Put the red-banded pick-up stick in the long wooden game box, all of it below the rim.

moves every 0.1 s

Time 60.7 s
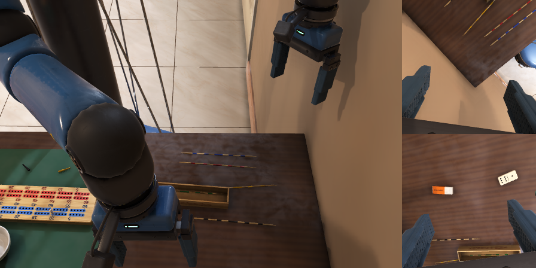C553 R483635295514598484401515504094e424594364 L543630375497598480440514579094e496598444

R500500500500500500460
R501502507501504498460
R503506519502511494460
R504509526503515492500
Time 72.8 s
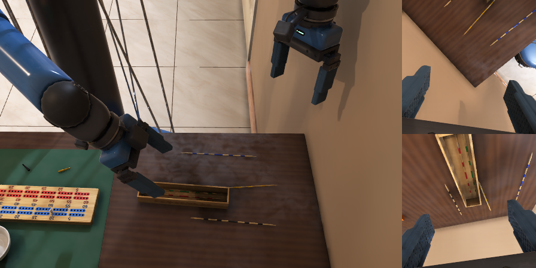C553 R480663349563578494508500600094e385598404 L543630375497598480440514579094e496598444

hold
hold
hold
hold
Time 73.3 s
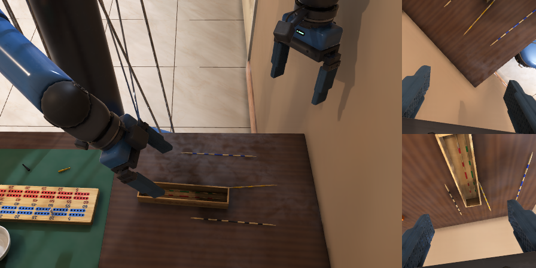C553 R480663349563578494508500600094e385598404 L543630375497598480440514579094e496598444

done
